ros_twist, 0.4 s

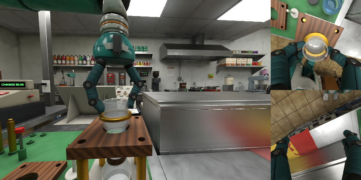R 378 -321 359, -1 0 -100, 0 100 0, 126, tips 0 -75 146, 12 74 147, -12 74 147. L 375 139 239, 0 -1 -100, 60 -80 1, 48, tips 0 33 145, 12 -32 146, -12 -33 146. Base. Head 19 4. Camera 195 30 283, 94 33 -7, 33 -95 0

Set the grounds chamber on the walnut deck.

right_twist: {linear: {x: 0.000, y: 0.000, z: 0.000}, angular: {x: 0.00, y: 0.00, z: 0.00}}
right_gripper: {position: 0.126}
right_thumb: {thumb_x: 0.000, thumb_y: 0.000, thumb_z: 0.000}
right_index: {index_x: 0.000, index_y: 0.000, index_z: 0.000}
right_middle: {middle_x: 0.000, middle_y: 0.000, middle_z: 0.000}
left_twist: {linear: {x: 0.001, y: 0.000, z: -0.024}, angular: {x: 0.00, y: 0.00, z: 0.00}}
left_gripper: {position: 0.034}
left_thumb: {thumb_x: 0.000, thumb_y: 0.000, thumb_z: 0.000}
left_index: {index_x: 0.000, index_y: 0.000, index_z: 0.000}
left_middle: {middle_x: 0.000, middle_y: 0.000, middle_z: 0.000}
cmd_vel: {linear: {x: 0.000, y: 0.000}, angular: {z: 0.000}}
head: {pan: 0.00, tilt: 0.00}
